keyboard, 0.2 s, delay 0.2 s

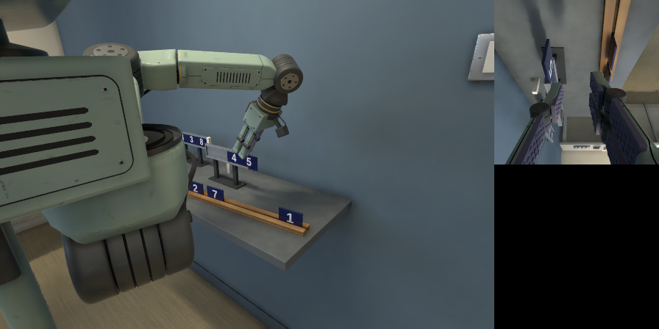R -14 234 752, -42 84 36, -66 -1 -75, 30. Base. Camera 403, -1 35 93, 100 4 0

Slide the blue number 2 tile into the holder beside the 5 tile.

> a38 f24 w8 q2 j1
